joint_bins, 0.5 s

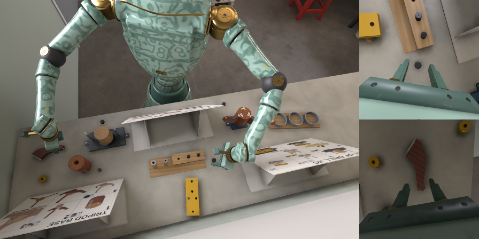R joints 73 39 -79 56 -146 84 54, 621 -410 49, 17 -25 -95, -82 -57 0, 50. L joints 77 55 -95 71 -90 73 -110, 512 354 45, -3 -38 -93, -100 10 -1, 50. Torso joints 305. Base. Camera 774 194 966, -42 -5 -91, -21 98 4

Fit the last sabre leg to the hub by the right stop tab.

128 128 128 128 128 128 128 116 117 119 129 114 132 120 122 116 128 128 128 128
